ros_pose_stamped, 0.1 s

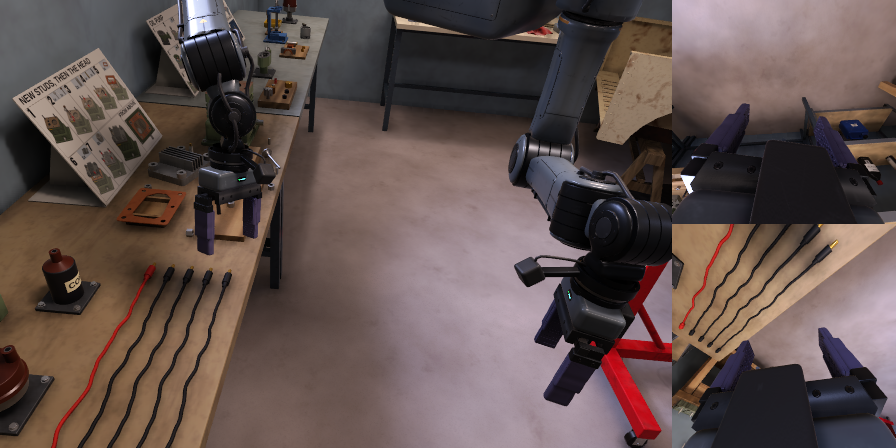R 511 -62 187, 20 17 -97, -96 -15 -22, 94. L 361 441 193, 13 -4 -99, 87 48 9, 94. Base. Camera 880 488 673, -63 -54 -57, -69 72 8
right_pose: {position: {x: 0.5115, y: -0.0617, z: 0.1866}, orientation: {x: -0.757, y: 0.641, z: -0.022, w: 0.128}}
right_gripper: {position: 0.0940}
left_pose: {position: {x: 0.3614, y: 0.4412, z: 0.1931}, orientation: {x: 0.510, y: 0.857, z: 0.015, w: 0.064}}
left_gripper: {position: 0.0940}
base: {forward: 0.0000, left: 0.0000, turn_left: 0.000}

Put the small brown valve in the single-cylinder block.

right_pose: {position: {x: 0.4910, y: -0.1112, z: 0.1936}, orientation: {x: -0.655, y: 0.732, z: -0.062, w: 0.177}}
left_pose: {position: {x: 0.3612, y: 0.4410, z: 0.1927}, orientation: {x: 0.510, y: 0.857, z: 0.016, w: 0.064}}
base: {forward: -0.0001, left: -0.0001, turn_left: 0.000}
